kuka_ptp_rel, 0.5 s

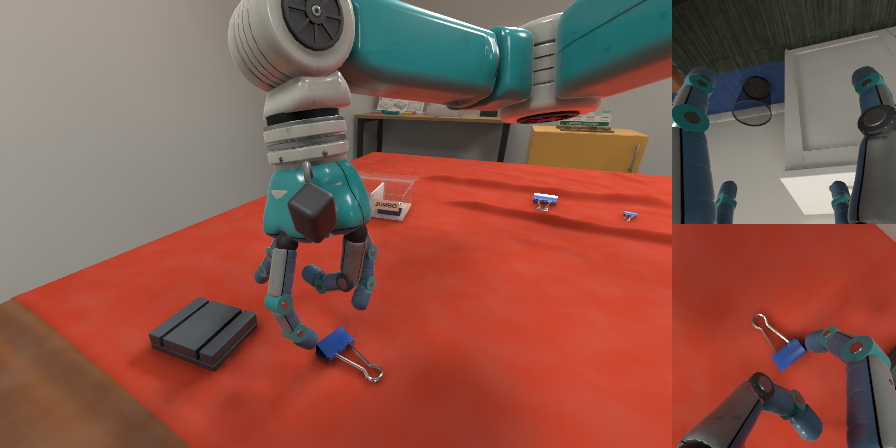R joints 58 58 -57 129 87 -98 75, 314 -218 779, -19 -2 -98, 98 10 -19, 64, tips 0 23 85, 32 0 123, 0 100 105, -31 0 124. L joints 67 70 -46 121 74 -94 24, 476 286 904, 36 4 -93, -73 63 -26, 126, tips 0 73 123, 73 0 123, 0 -73 123, -73 0 123. Torso joints 324. Base. Head -43 22. Camera 146 -63 951, 68 -63 -37, -68 -73 0

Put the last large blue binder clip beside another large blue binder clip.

R: PTP_REL {A1 -1.90, A2 -0.91, A3 -1.66, A4 -1.37, A5 -3.20, A6 1.49, A7 -0.34}
R: SET_thumb({thumb_x 0.0, thumb_y -0.1, thumb_z -1.9})
